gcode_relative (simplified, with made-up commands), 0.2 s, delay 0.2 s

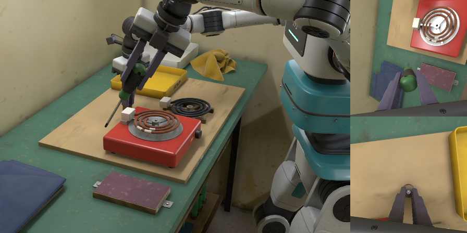R 614 -177 47, 9 -8 -99, -62 -78 0, 15. L 573 195 284, 44 -15 -88, -89 1 -45, 33. Base. Camera 510 1202 714, -4 -89 -46, -100 2 4

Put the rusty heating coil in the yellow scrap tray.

T1 G91 G1 X-0.7 Y0.6 Z5.8 A0.0 B0.0 C0.0 S20.6
T2 G91 G1 X0.0 Y0.0 Z0.0 A0.0 B0.0 C0.0 S0.1
